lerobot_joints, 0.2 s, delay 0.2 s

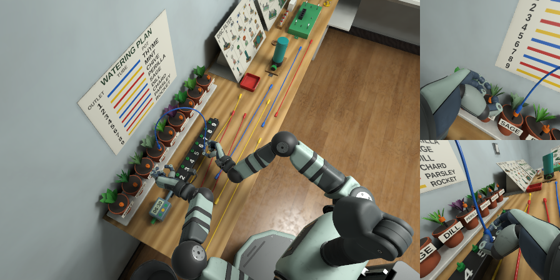R joints 106 0 42 90 61 59 96, 654 -73 77, 84 45 -31, 48 -88 3, 3, tips 14 27 91, 15 46 92, 5 38 53, -8 36 47. L joints 123 20 47 102 52 56 71, 666 140 202, 85 -43 -31, -49 -87 -12, 10, tips 15 -23 91, 15 -56 92, 5 -37 62, -8 -34 55. Torso joints 638. Base. Camera 242 293 1151, 34 -34 -88, -72 -70 -1
{"right_j1.pos": 106.4, "right_j2.pos": 0.2, "right_j3.pos": 42.3, "right_j4.pos": 89.7, "right_j5.pos": 61.0, "right_j6.pos": 59.0, "right_j7.pos": 95.8, "right_grip.pos": 3, "right_thumb_x.pos": 14.5, "right_thumb_y.pos": 26.8, "right_thumb_z.pos": 90.7, "right_index_x.pos": 15.5, "right_index_y.pos": 46.3, "right_index_z.pos": 92.0, "right_middle_x.pos": 5.4, "right_middle_y.pos": 37.6, "right_middle_z.pos": 52.9, "right_ring_x.pos": -8.4, "right_ring_y.pos": 35.8, "right_ring_z.pos": 46.7, "left_j1.pos": 122.9, "left_j2.pos": 19.6, "left_j3.pos": 47.2, "left_j4.pos": 102.1, "left_j5.pos": 51.7, "left_j6.pos": 55.9, "left_j7.pos": 71.1, "left_grip.pos": 13, "left_thumb_x.pos": 15.0, "left_thumb_y.pos": -23.0, "left_thumb_z.pos": 90.6, "left_index_x.pos": 14.6, "left_index_y.pos": -55.7, "left_index_z.pos": 91.6, "left_middle_x.pos": 5.0, "left_middle_y.pos": -36.5, "left_middle_z.pos": 62.0, "left_ring_x.pos": -8.2, "left_ring_y.pos": -33.7, "left_ring_z.pos": 55.3, "t1.pos": 638.0, "forward.pos": 0.0, "left.pos": 0.0, "turn_left.pos": 0.0}

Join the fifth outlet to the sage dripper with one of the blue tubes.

{"right_j1.pos": 106.1, "right_j2.pos": -0.2, "right_j3.pos": 41.6, "right_j4.pos": 88.7, "right_j5.pos": 59.5, "right_j6.pos": 58.6, "right_j7.pos": 94.8, "right_grip.pos": 0, "right_thumb_x.pos": 14.4, "right_thumb_y.pos": 32.5, "right_thumb_z.pos": 88.7, "right_index_x.pos": 16.6, "right_index_y.pos": 40.0, "right_index_z.pos": 88.8, "right_middle_x.pos": 5.4, "right_middle_y.pos": 37.7, "right_middle_z.pos": 52.8, "right_ring_x.pos": -8.4, "right_ring_y.pos": 35.9, "right_ring_z.pos": 46.7, "left_j1.pos": 124.0, "left_j2.pos": 20.8, "left_j3.pos": 47.6, "left_j4.pos": 104.2, "left_j5.pos": 53.3, "left_j6.pos": 56.0, "left_j7.pos": 72.1, "left_grip.pos": 13, "left_thumb_x.pos": 14.9, "left_thumb_y.pos": -22.9, "left_thumb_z.pos": 90.6, "left_index_x.pos": 14.5, "left_index_y.pos": -55.7, "left_index_z.pos": 92.0, "left_middle_x.pos": 5.0, "left_middle_y.pos": -37.0, "left_middle_z.pos": 62.0, "left_ring_x.pos": -8.2, "left_ring_y.pos": -33.6, "left_ring_z.pos": 54.9, "t1.pos": 638.0, "forward.pos": 0.0, "left.pos": 0.0, "turn_left.pos": 0.0}
